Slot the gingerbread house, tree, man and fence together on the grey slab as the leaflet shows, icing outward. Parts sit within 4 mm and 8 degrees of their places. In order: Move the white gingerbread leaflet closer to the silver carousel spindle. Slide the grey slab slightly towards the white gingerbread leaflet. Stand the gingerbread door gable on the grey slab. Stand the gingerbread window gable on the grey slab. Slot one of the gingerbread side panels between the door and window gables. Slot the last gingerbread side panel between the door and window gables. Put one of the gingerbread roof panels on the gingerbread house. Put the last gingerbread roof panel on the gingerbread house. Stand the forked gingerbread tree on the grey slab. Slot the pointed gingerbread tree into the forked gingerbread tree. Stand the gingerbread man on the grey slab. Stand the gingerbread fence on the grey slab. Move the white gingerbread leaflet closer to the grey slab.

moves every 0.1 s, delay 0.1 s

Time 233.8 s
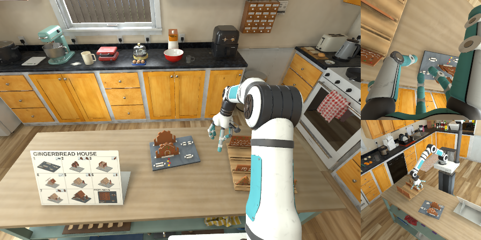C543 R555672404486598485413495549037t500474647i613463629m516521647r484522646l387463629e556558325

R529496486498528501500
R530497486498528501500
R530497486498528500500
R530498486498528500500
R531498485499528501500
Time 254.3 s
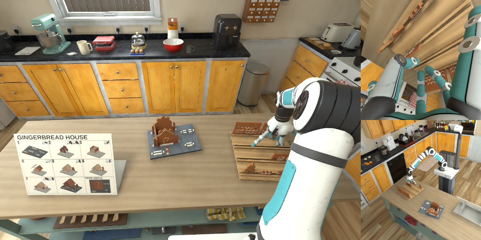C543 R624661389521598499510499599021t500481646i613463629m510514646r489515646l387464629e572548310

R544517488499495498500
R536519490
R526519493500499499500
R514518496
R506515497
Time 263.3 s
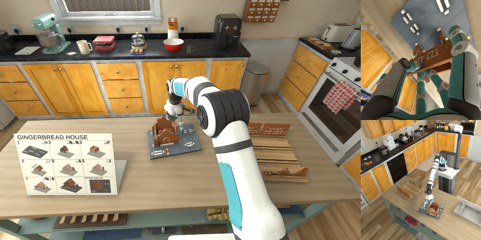C543 R493663430492597522403498476003t500491645i589471645m506507646r494507646l411471645e529563326

R500517499
R501511499
R501506499
hold
hold
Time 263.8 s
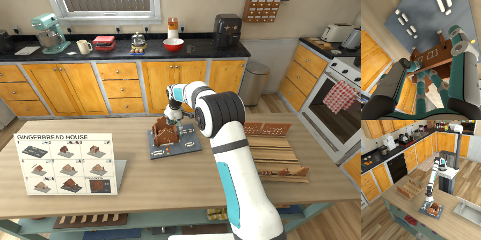C543 R493670430493597522403498476003t500491645i589471645m506507646r494507646l411471645e528566328

hold
hold
Rt499524482m484477479
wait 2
R501500499
R501502498500500501500
R501504498
R501504499
R501505499
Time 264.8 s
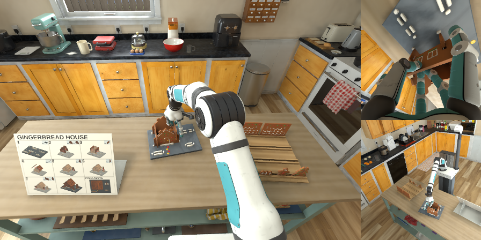C543 R493672430492597521403497476003t500491645i589471645m506507646r494507646l411471645e528566329

R501504499
R501504499t499524482m484477478r512484486
R501504499t499524482
R501504499t499524482
R501504499t499524482r512484487
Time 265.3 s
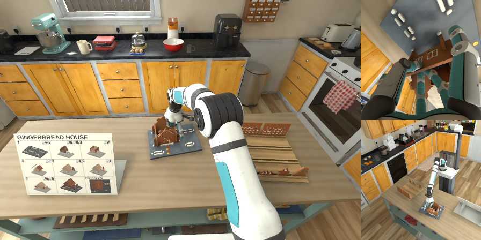C543 R493675430492597521403497476003t500491645i589471645m506507646r494507646l411471645e528568330

R501504499t499524482
R501504499t499524482
R501504499t499524482
R501504499t499524482
R501504499t498524482
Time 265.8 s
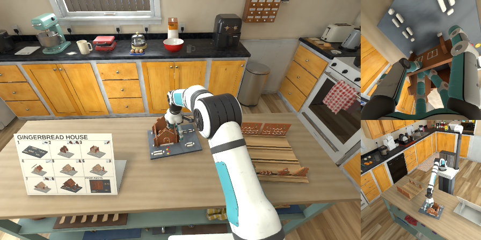C543 R493678430492597521403497476003t500491645i589471645m506507646r494507646l411471645e527569331

R501504499t498524482
R501504499t498524482
R501504499t498524482
R501504499t498524482
R501504499t498524482
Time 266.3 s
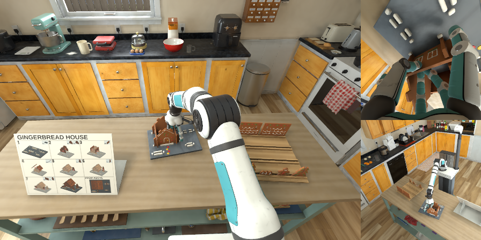C543 R493681430492597521403497476003t500491645i589471645m506507646r494507646l411471645e527571331

R501503499t498524482m484476477
Rt498524482
Rt498524482
Rt498524482
Rt498524482
Rt499513492m491487490r506492494
Rt500501500m500499500r500499500
Rt500499500m500501500r500501500
hold
Rt500500499m500500499r500500499
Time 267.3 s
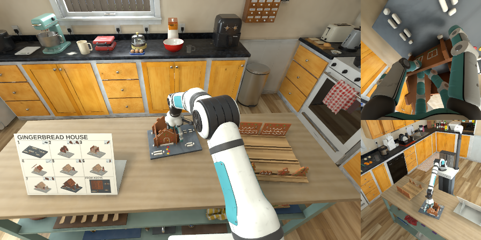C543 R493682430492597522403497476006t500489646i589471645m506509646r493509647l411471645e527571332

Rt500499499i502499499m501501499r500501499l498500499
Rt500495499i503499499m503503499r497504499l497499499
Rt500492500i512496493m503505500r496505500l487496493
Rt500494501i515495491m503504501l484495490
Rt500498501i517495488m502503501l485495490
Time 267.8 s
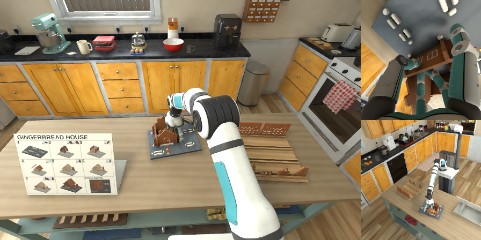C543 R493682430492597521403497476015t500484645i593470643m509512645r491512646l406469643e527571332

R501494499t500500501i512496491l489497492
R501486499i508497493r500501500l493498494
R502475499
R502466498i503499498l498499498
R513465498501502501500l496499496
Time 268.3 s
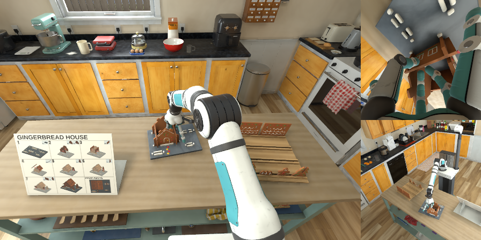C543 R493677430492597522403497476021t500481646i611464630m511515646r489515647l390464632e528569330

R532470498501506502500l496499496
R547478498501512505500l498499498
R553485498502518507500l498499498
R553489498502523508500
R552491497502526510500l499500499
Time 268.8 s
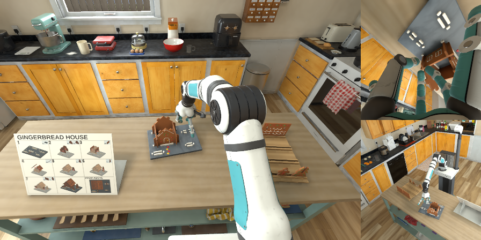C543 R510663430490596526401491493021t500481646i613463629m511515646r489515647l388464630e537558324

R551494497503527510500
R551495497503528510500
R551495497503528510500
R551496497503527510500l498499498
R551497498503527510500
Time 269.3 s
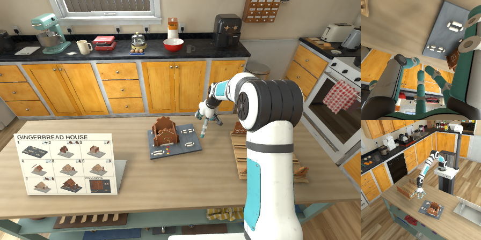C543 R538660429487592537414471542021t500481646i613463629m511515646r489515647l389464631e549551318

R551498498503527509500
R551498497503527509500
R550499497503528510500
R550501497503528510500
R550501498503527510500
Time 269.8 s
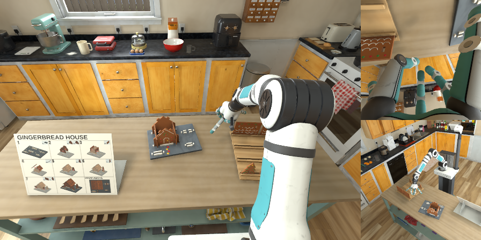C543 R566659429492588547453455576021t500481646i613463629m511515646r489515647l387463629e559549315

R551503498502525509500
R552505498502523508500
R548507497502518506500
R541509497502511503500
R529512498501506501500
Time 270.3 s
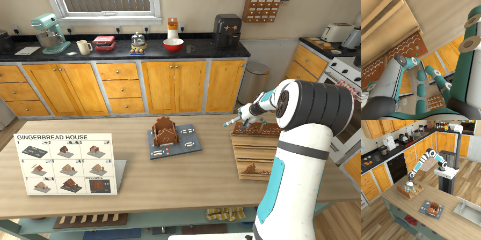C543 R594662429500585552498448585021t500481646i613463629m511515646r489515647l387463629e568551316

R515514499
R506512499
R501505499500500500500
hold
hold
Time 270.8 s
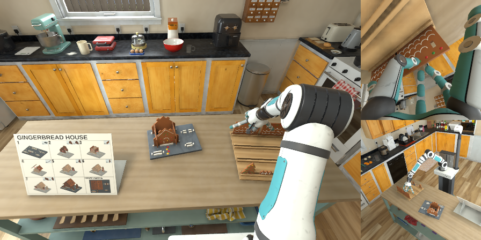C543 R602668429501585553503447585021t500481646i613463629m511515646r489515647l387463629e572555318

hold
hold
hold
R499499499
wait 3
Rt500510501i502500498m504506500r496506500l496499495
